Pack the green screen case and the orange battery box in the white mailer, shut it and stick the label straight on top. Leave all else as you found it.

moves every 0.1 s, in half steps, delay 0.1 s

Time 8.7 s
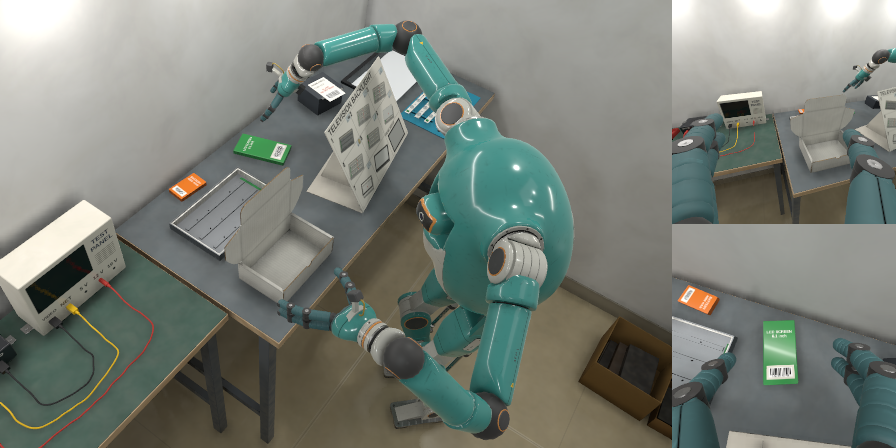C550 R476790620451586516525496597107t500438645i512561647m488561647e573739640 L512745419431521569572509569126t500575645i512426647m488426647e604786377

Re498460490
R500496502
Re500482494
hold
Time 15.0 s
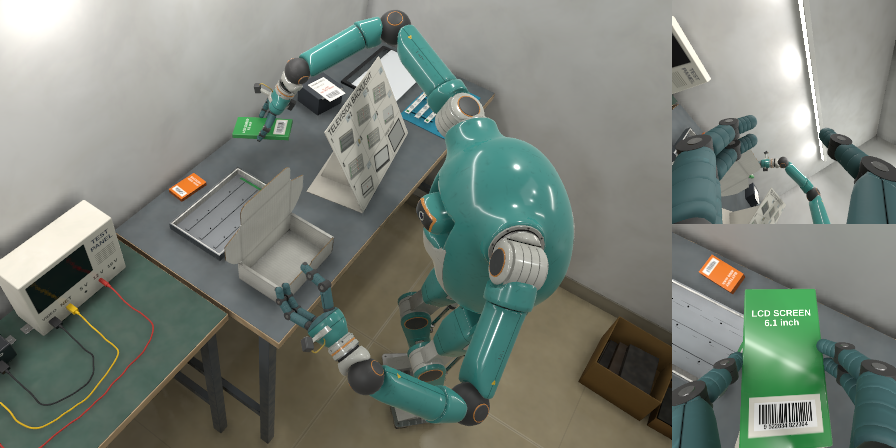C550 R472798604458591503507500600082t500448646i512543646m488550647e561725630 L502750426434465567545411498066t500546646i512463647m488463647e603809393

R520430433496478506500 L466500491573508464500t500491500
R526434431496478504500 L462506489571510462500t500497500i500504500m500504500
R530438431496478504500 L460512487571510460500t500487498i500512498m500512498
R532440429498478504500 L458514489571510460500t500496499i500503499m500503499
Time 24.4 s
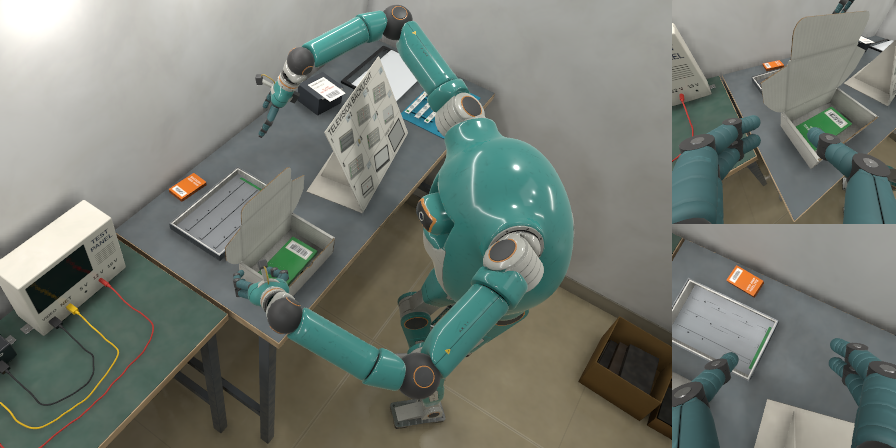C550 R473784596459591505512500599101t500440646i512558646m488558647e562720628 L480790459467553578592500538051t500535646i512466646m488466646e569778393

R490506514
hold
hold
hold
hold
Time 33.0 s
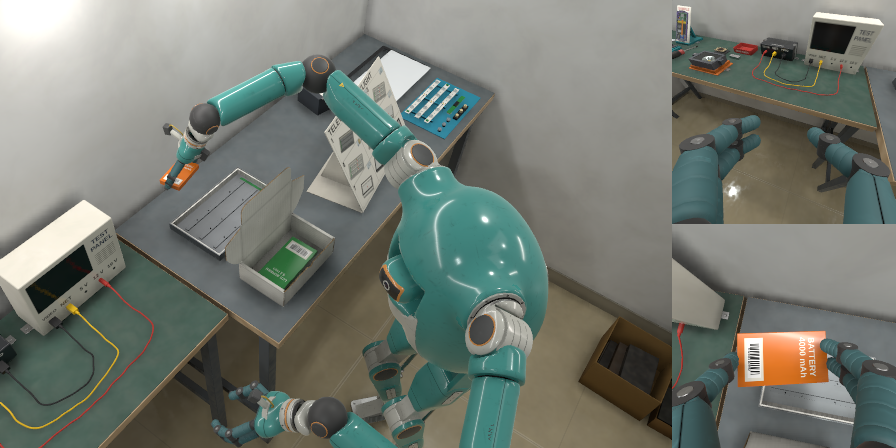C550 R423782534461591514535501594091t500443646i512547647m488554647e509720562 L474790375419553524528500596051t500535646i512466646m488466646e587773327

R512432418500478500500e495472472
R512434418500478500500e495466466
R510436418500476500500 L500500500
R508438420500478500500
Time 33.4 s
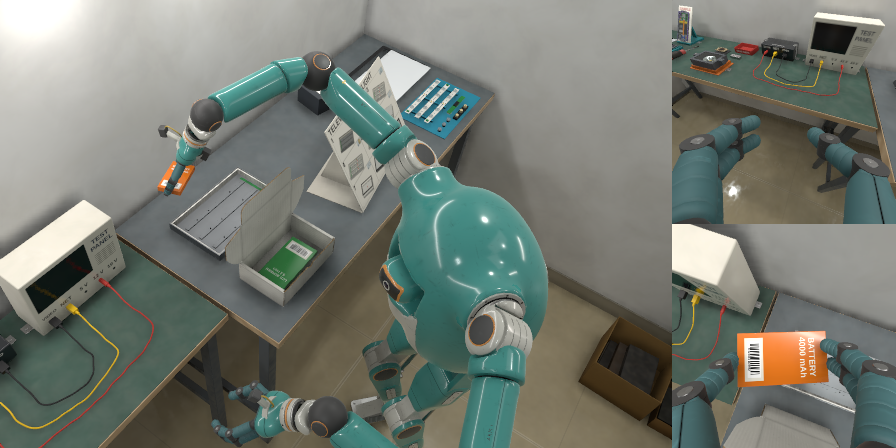C550 R426767516460591507519501598091t500443646i512547647m488554647e508714557 L474790375419553524528500596051t500535646i512466646m488466646e587773327

R508444426500480498500
R506458444500484498500
R503474464500490500500
R500488484
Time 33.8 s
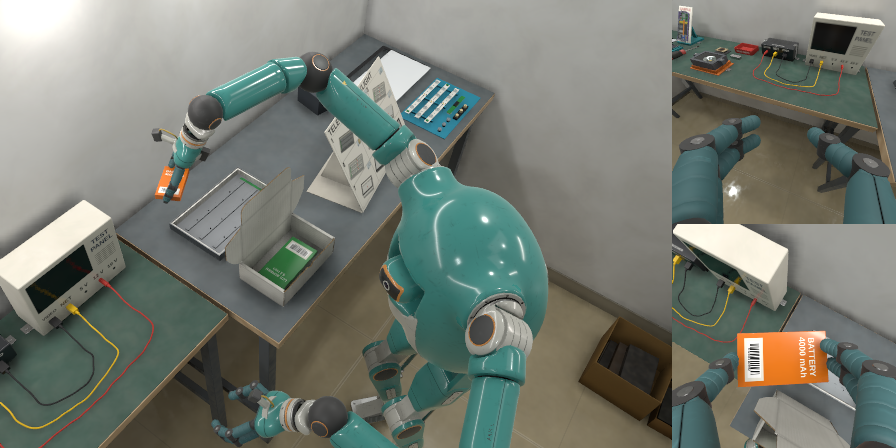C550 R428755499460591501502500600091t500443646i512547647m488554647e506709548 L474790375419553524528500596051t500535646i512466646m488466646e587773327

hold
R500500500500500500500
hold
hold
B498502495
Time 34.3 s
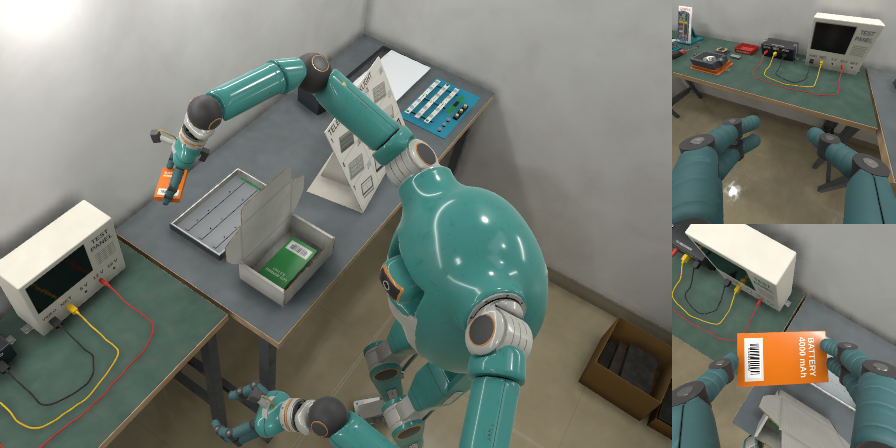C550 R428754498459591500502500600091t500443646i512547647m488554647e506709547 L474790375419553524528500596051t500535646i512466646m488466646e587773327

B496505485
B493509474
B490513464
B488516455
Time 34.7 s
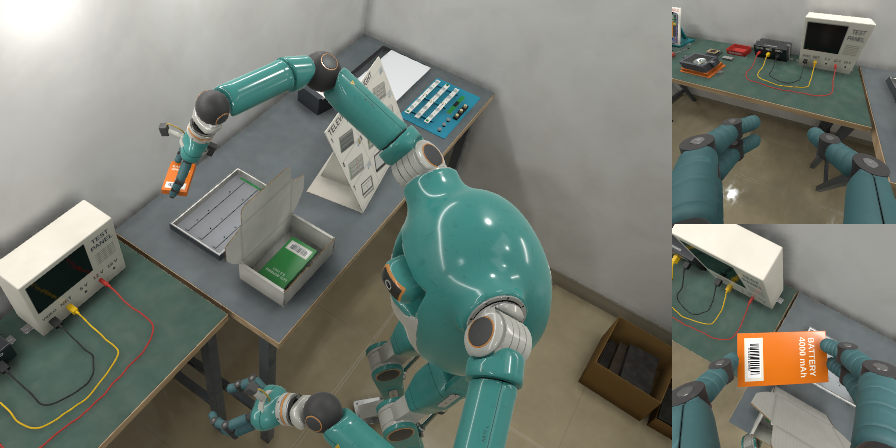C550 R432754506459591503507500600091t500443646i512547647m488554647e511709550 L472790380420553528533500594051t500535646i512466646m488466646e583773326

B486519446
B484522438
B482524432
B481526427
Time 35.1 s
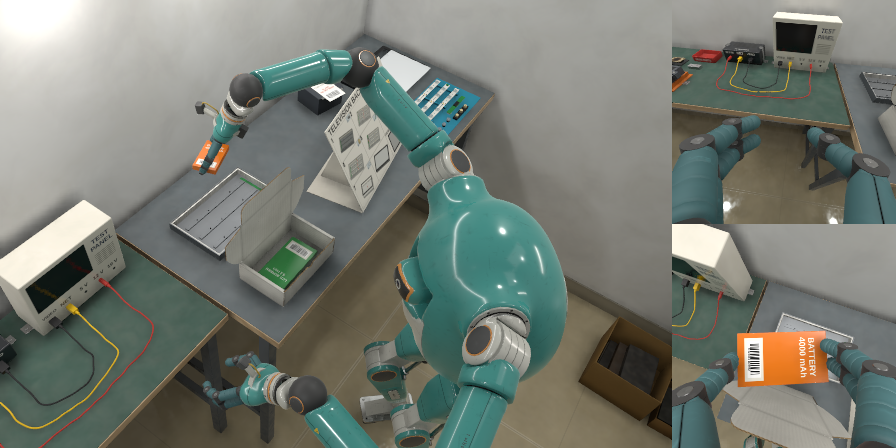C550 R450754527460591509524500597091t500443646i512547647m488554647e534709556 L468790396426553541549500587051t500535646i512466646m488466646e569773324

B481528424
B480529421
B480528420
B480528421
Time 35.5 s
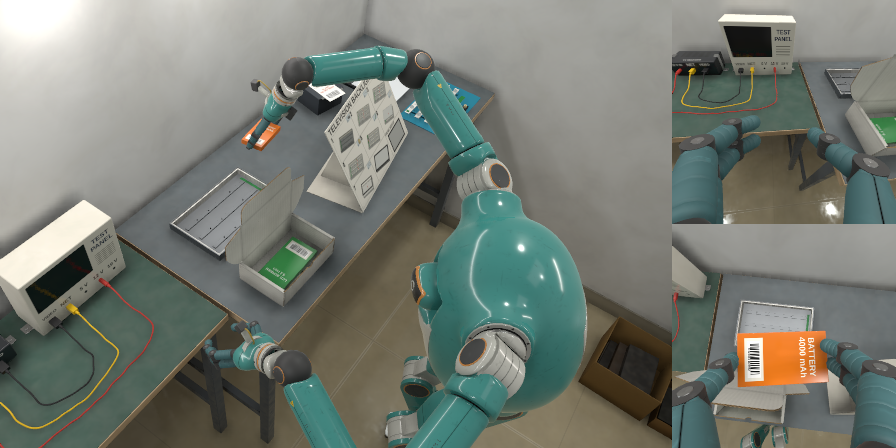C550 R480754550464591518546500589091t500443646i512547647m488554647e568709559 L467790419438553558568500573051t500535646i512466646m488466646e549773325

B481528424
B482526427
R498500498 B483524432
B484522438
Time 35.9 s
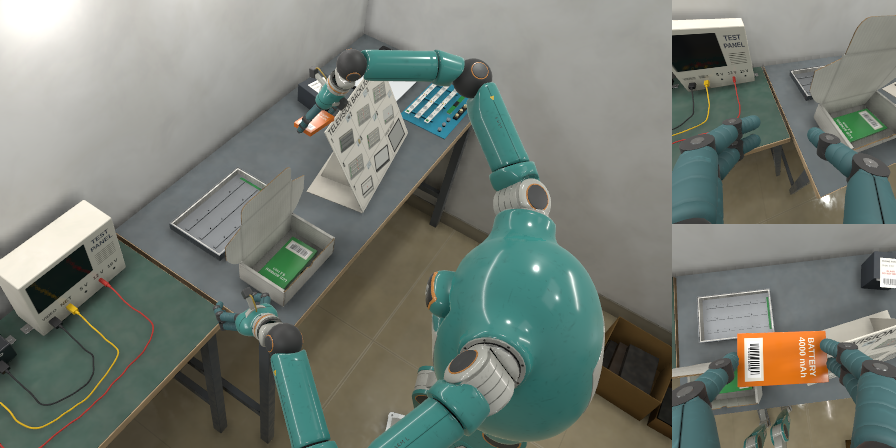C550 R518754566469591527567500575091t500443646i512547647m488554647e609709553 L472790443454553571584500554051t500535646i512466646m488466646e526773333

B486520445
B488516454
B490513463
B493509473
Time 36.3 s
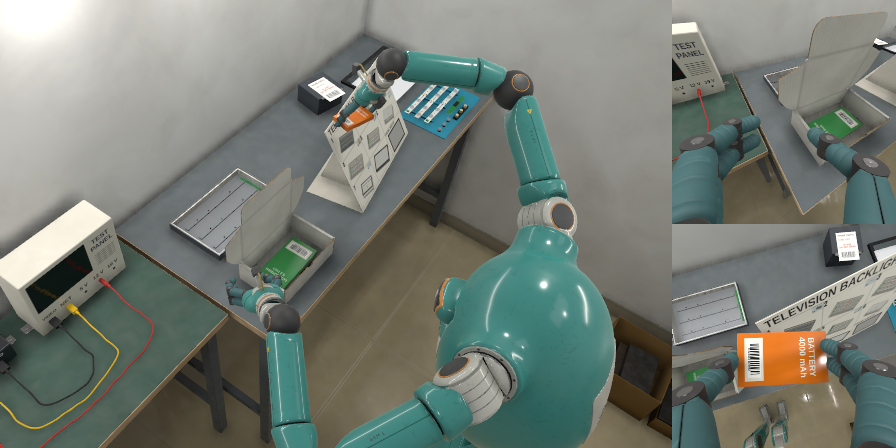C550 R540754571473591531577500564091t500443646i512547647m488554647e629709545 L478790456465553577591500541051t500535646i512466646m488466646e515773339

B496505484
hold
hold
hold
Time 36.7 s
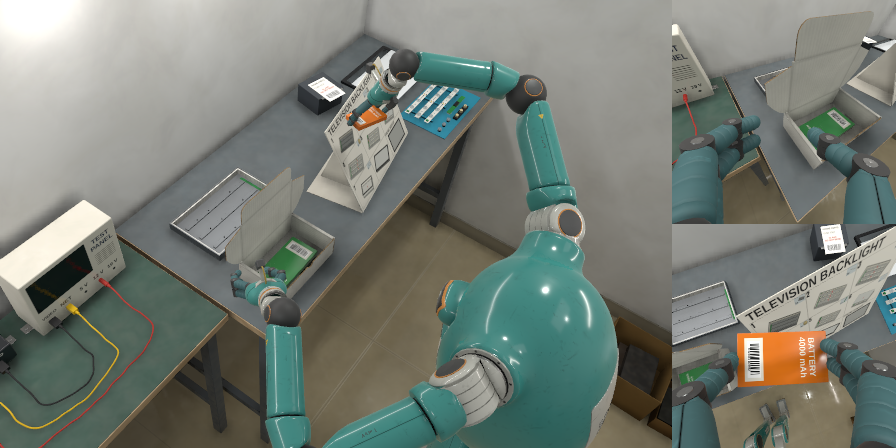C550 R545754572474591532579500562091t500443646i512547647m488554647e633709543 L479790459467553578592500539051t500535646i512466646m488466646e513773341

hold
hold
R494508488500498500500
R489520476500494500500
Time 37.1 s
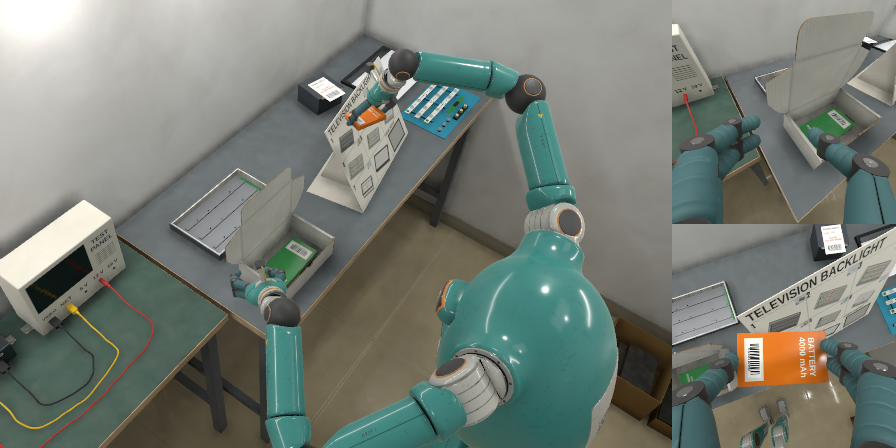C550 R545754572474591532578500562091t500443646i512547647m488554647e632709543 L479789459467553578592500539051t500535646i512466646m488466646e513773341

R477536455500490498500
R470548437500486498500
R464556425500482498500
R462558421500482498500e468506493
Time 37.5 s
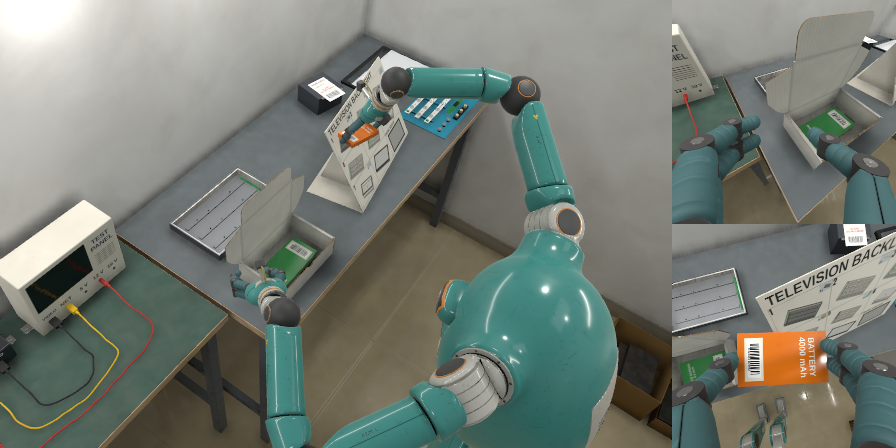C550 R539763561473592530573499568091t500443646i512547647m488554647e630711543 L479790459467553578592500539051t500535646i512466646m488466646e513773341

R462560421498482498500e462506491
R462560421498482498500e456510489
R462562423500482498500e454514489
R462558423500480500500e454514487
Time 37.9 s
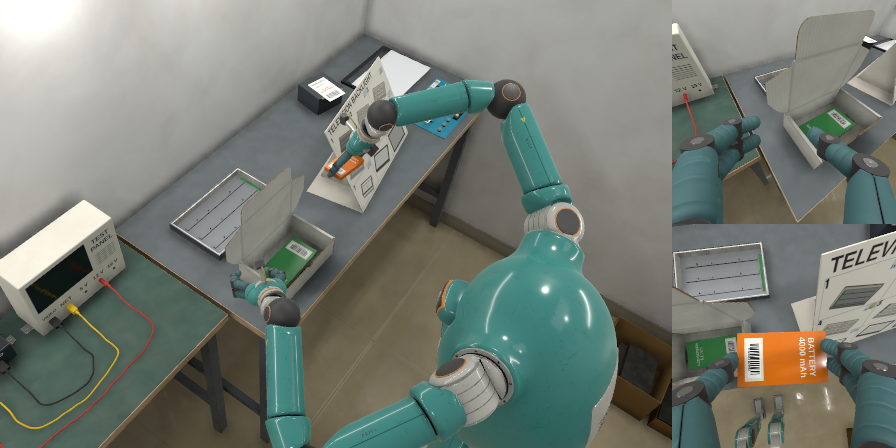C550 R531776544471592526563498578091t500443646i512547647m488554647e621713541 L479790459467553578592500539051t500535646i512466646m488466646e513773341

R464562421498482498500e446518483
R462558421500482498500e443520478
R460560421500482498500e443524476
R462562421498482498500e441526472
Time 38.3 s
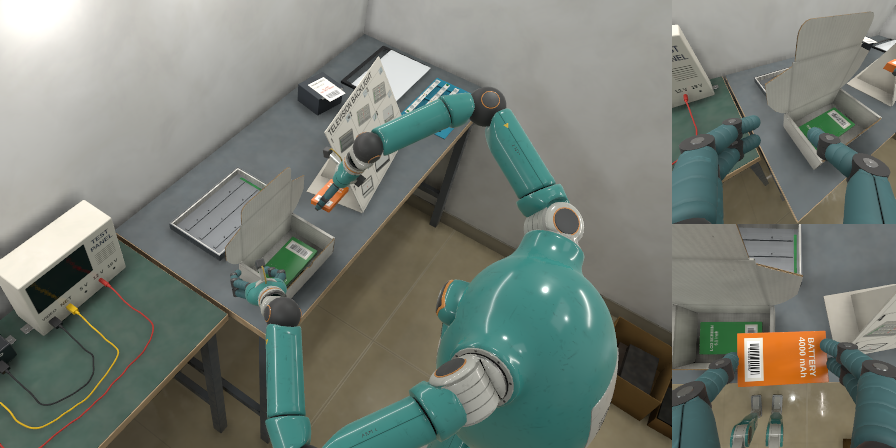C550 R522789526469592522551497586091t500443646i512547647m488554647e610716537 L479790459467553578592500539051t500535646i512466646m488466646e513773341

R462558423498482500500
R462560423500480498500
R462556425500482498500
R466550431500484500500
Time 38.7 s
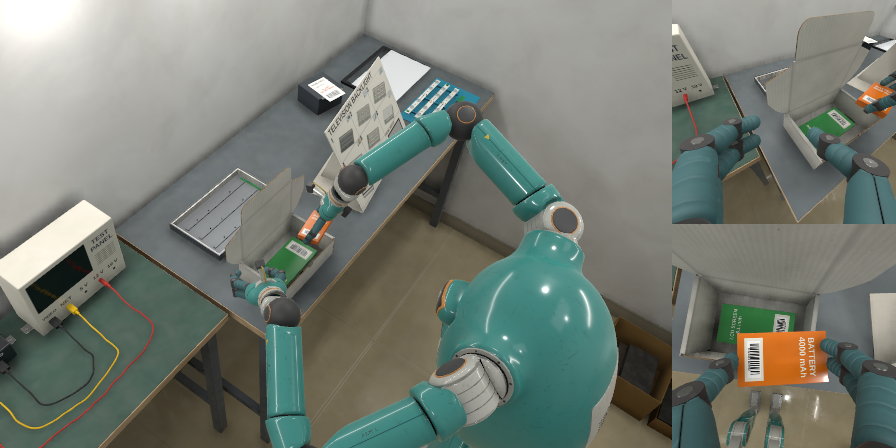C550 R513802510468593517539496592091t500443646i512547647m488554647e597723531 L479790459467553578592500539051t500535646i512466646m488466646e513773341

R475538447500488500500e463522469
R485524468500492500500e475512477
R492510486
hold
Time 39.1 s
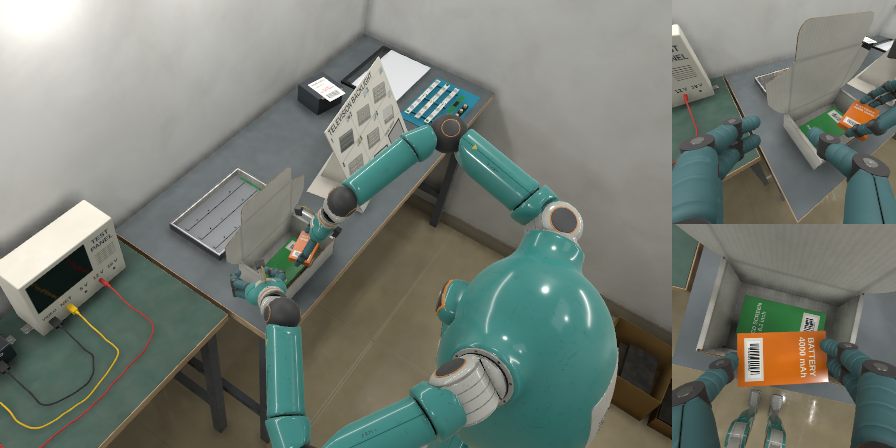C550 R508809499467593515532496595091t500443646i512547647m488554647e588728524 L479790459467553578592500539051t500535646i512466646m488466646e513773341

R500498500
hold
hold
Re504526514
R500500498e505552524
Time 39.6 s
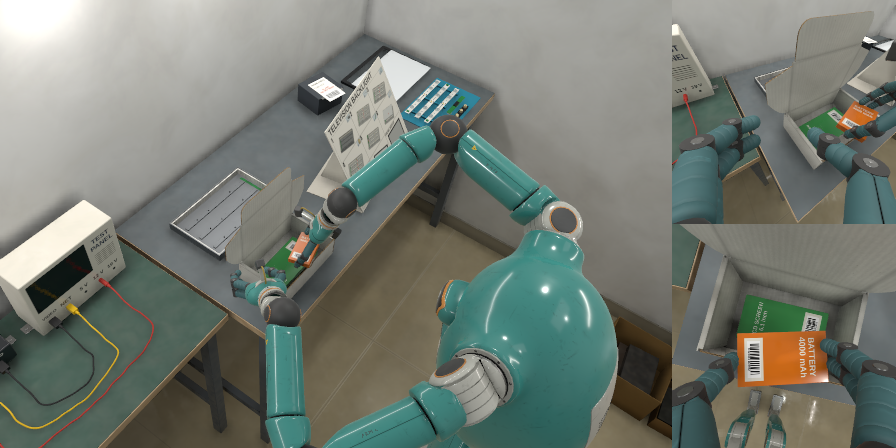C550 R508810499467593515532496595091t500443646i512547647m488554647e588728524 L479789459467553578592500539051t500535646i512466646m488466646e513773341

Re507564526
Re507566522
R498498498500498500500e506568516
Re504568510
